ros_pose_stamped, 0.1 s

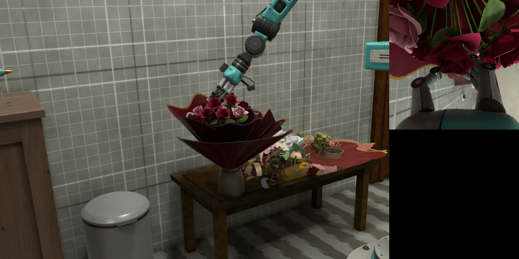R 439 563 368, 20 63 -75, -91 40 10, 29, tips 0 -23 121, 19 15 122, 0 21 123, -19 21 122. Camera -714 1235 604, 86 -43 -25, -46 -89 -6
pose: {position: {x: 0.4387, y: 0.5633, z: 0.3685}, orientation: {x: -0.498, y: 0.792, z: 0.229, w: 0.268}}
gripper: {position: 0.0289}
thumb: {thumb_x: 0.0000, thumb_y: -0.0225, thumb_z: 0.1210}
index: {index_x: 0.0193, index_y: 0.0146, index_z: 0.1216}
middle: {middle_x: 0.0000, middle_y: 0.0212, middle_z: 0.1226}
ring: {ring_x: -0.0193, ring_y: 0.0209, ring_z: 0.1225}

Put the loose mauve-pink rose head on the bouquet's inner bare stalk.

pose: {position: {x: 0.4397, y: 0.5630, z: 0.3715}, orientation: {x: -0.498, y: 0.792, z: 0.229, w: 0.268}}
gripper: {position: 0.0134}
thumb: {thumb_x: 0.0000, thumb_y: -0.0185, thumb_z: 0.1200}
index: {index_x: 0.0193, index_y: 0.0149, index_z: 0.1215}
middle: {middle_x: 0.0000, middle_y: 0.0165, middle_z: 0.1217}
ring: {ring_x: -0.0193, ring_y: 0.0159, ring_z: 0.1225}
